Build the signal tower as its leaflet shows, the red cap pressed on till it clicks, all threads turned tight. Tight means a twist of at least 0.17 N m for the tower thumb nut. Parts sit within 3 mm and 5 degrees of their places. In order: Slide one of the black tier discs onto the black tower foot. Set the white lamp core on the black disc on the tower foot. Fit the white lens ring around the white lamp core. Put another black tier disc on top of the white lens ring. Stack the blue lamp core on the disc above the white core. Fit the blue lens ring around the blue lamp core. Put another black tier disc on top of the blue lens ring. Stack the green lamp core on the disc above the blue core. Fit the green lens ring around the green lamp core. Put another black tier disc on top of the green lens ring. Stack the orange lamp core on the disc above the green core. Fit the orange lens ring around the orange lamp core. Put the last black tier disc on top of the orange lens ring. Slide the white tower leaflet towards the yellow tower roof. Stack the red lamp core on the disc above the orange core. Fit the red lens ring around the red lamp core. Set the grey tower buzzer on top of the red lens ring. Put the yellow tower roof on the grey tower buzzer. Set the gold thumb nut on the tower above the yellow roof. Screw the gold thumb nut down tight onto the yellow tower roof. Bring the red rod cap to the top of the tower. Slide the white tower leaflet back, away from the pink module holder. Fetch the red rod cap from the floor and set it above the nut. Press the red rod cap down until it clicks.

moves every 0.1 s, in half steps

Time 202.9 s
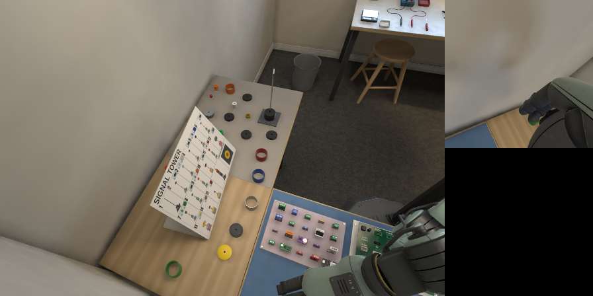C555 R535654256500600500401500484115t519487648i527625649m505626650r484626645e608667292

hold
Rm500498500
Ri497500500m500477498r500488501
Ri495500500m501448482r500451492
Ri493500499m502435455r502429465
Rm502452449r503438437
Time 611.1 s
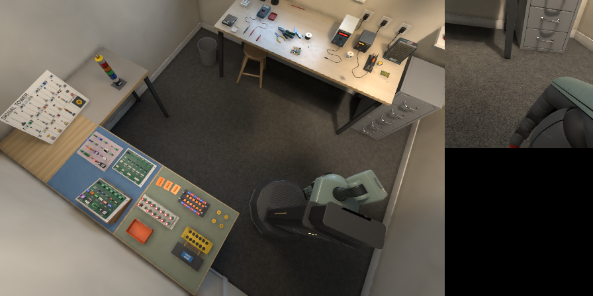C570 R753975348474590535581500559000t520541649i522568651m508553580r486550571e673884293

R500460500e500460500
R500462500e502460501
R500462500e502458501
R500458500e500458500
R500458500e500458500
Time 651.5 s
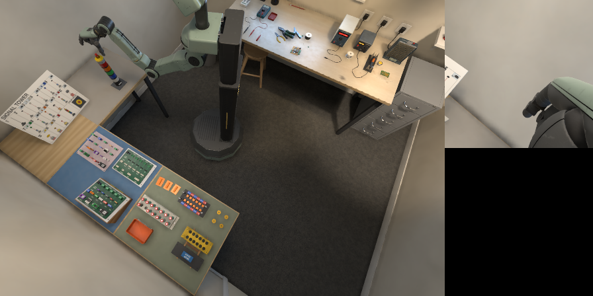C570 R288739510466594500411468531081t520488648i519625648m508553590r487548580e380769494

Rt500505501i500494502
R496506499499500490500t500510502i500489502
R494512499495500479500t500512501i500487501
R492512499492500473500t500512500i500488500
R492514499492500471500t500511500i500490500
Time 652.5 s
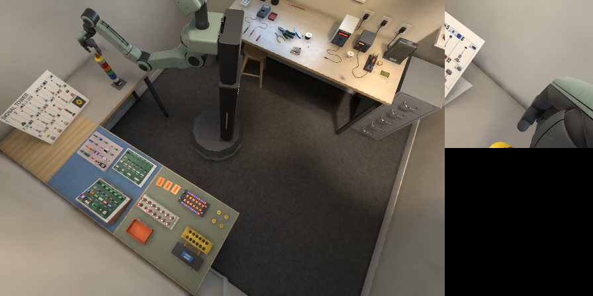C570 R287745509498600491406501533038t520516649i519594650m508553590r487548580e372753495

Rt500509500i501488500
Rt500509500i501488500
Rt500509500i500495500
Rt500509500i500495500
Rt500501500i500497500m500500499r500500499
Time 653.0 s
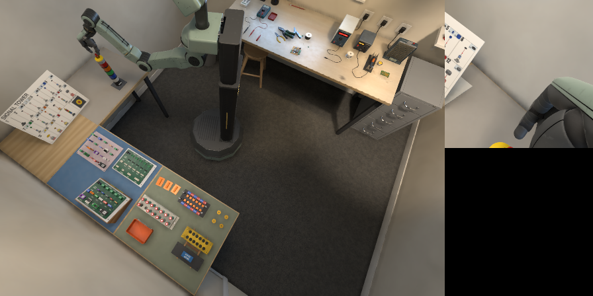C570 R287745509497600491406500533018t520530649i520582650m508552590r487548580e372754495

Rt500499499i500495499m500500497r500500498
Rt500501500i500499500m500500501r499500500
R500508498t500503500i500498500m500500501r500500501
R502516498t500503500i500499500m500500499r500500499
R502516498t500501500i500501500m500500501r500500501
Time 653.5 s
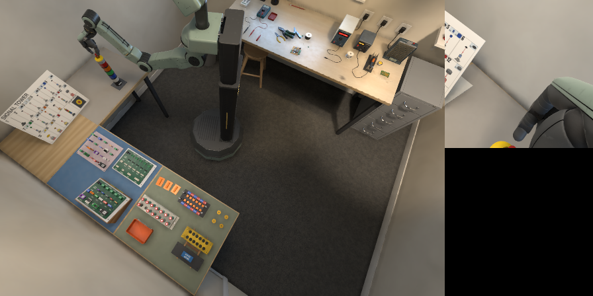C570 R287746509497600491406500533014t520532649i521578650m508552589r486548579e373755495

R500514500t500501500i500501500m500500501
R500510500r500500501
R500506500
hold
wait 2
Rt500503500i500497500
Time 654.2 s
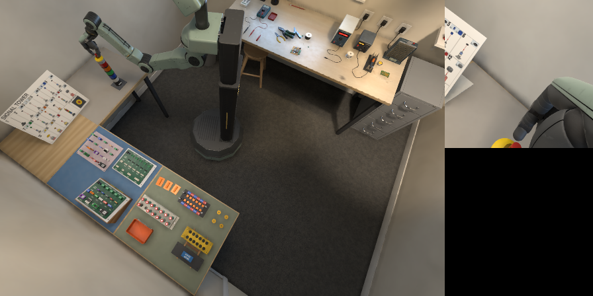C570 R287749509497600491406500533013t520533649i521579650m508552590r486548580e374757495

R500500500t499505500i500496500
Ri500495500
Rt500504500i501495500
Rt500504500i500495500
Rt500504500i500495500
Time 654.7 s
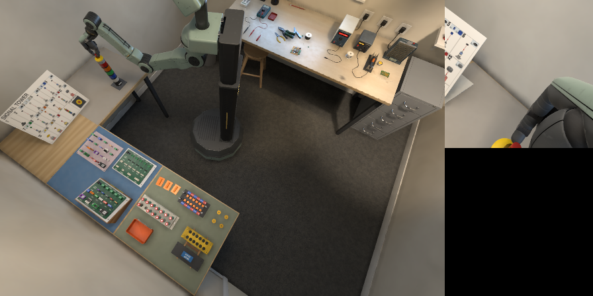C570 R287749509497600491406500533003t519540649i521572650m508552590r486548580e374757495

Rt500504500i500495500
Rt500501500i500498500
Rt500502499i500497499m500500498r500500498
Rm500500497r500500497
Rm500500496
Rr500501498
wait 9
R500498500
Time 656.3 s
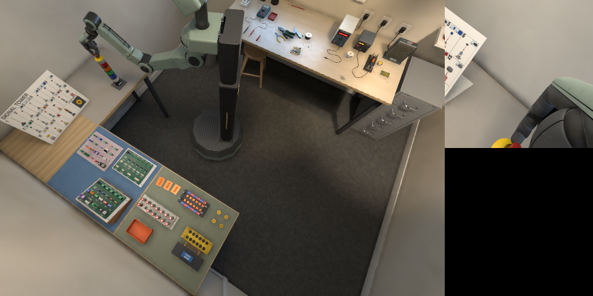C570 R287749509497600491406500533002t519540648i521571651m508552586r486549576e374757495

R502496500
R502496500
hold
Rt501502500m500500499r500500499
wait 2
R500500500t500501500i500498500
R500502500t499500500i500501500m500500501r500500501
Rt500499500
hold
Rt500498500i500501500
R500498500i500502500
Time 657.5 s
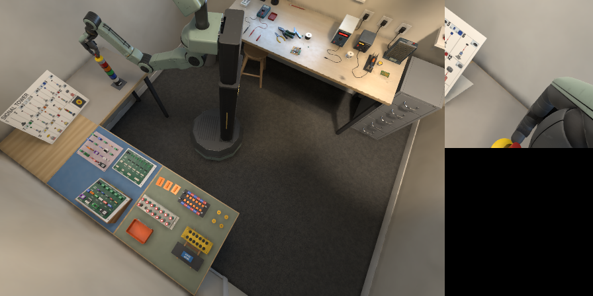C570 R287749509497600491406500533004t519539649i521572651m508553586r486549576e374757495

R502484500t500495500i499505500
R504468497t500492500i499509500m500500501r500500502
R514458488t500489500i498511500m500500502r500499503
R527456476498500500500t500488500i499511500m500500502
R530466471t500488500i499511499m500500502
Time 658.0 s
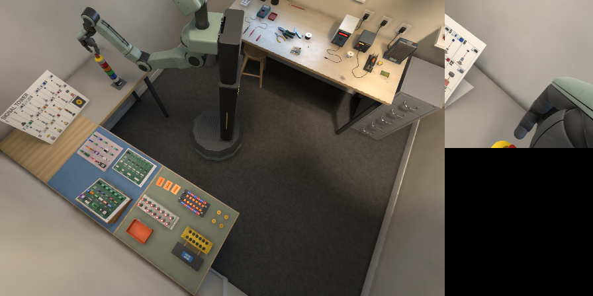C570 R290740506496600491406500533021t519528649i520584651m508553588r486548579e372753494

R520484483t501488500i500511499r500500501
Rt501488500i500511500m500500501
Rt500488500i500511500
Rt500489500i500511500
Rt500489500i500511500
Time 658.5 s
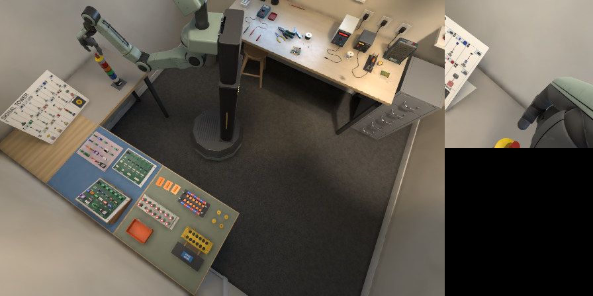C570 R292738504497599490406500533048t519510649i520601650m508553589r486548580e372753493

Rt500489500i500511500
Rt500488500i500511500
Rt500488500i500511500
Rt500489499i500511499
Rt500492498i500510498
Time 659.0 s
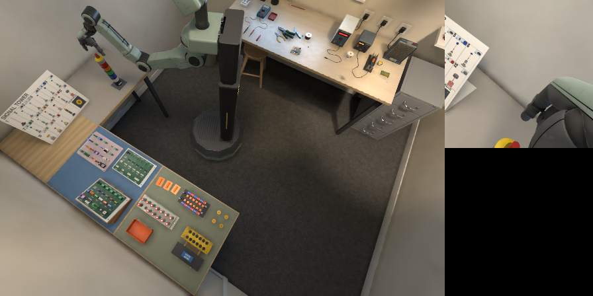C570 R292738504497599490406500533075t519491649i519619650m508553589r486548580e372753493

hold
Ri500503499
R498500498
R491500483501498504500t500499500
R485502466501494508500
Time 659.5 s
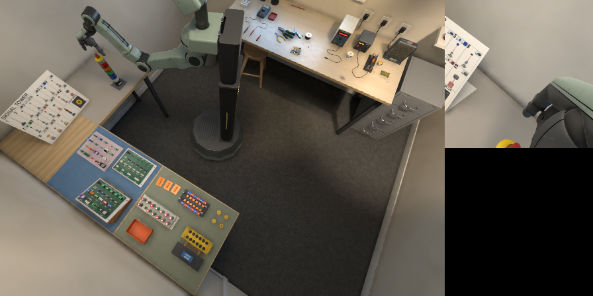C570 R292738503496599490405499532083t519487647i519625648m508553589r486548580e372753492

R480506448501490510500
R476510435501490510500
R479514426501488510500
R483516424501488510500
R486516423500488512500
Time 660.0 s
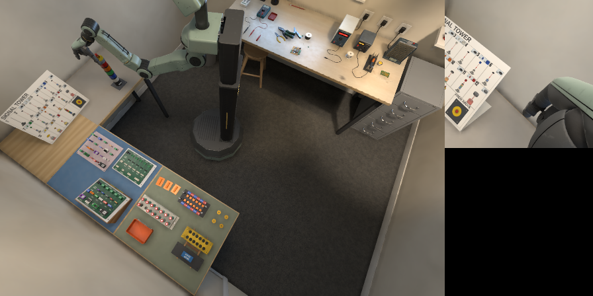C570 R286741485487599491403490522083t519487647i519625648m508553589r486548580e372758482

R490518421500488510500
R494518422499486508500
R496520422499486508500
R500520421499488508500
R505520422499488508500
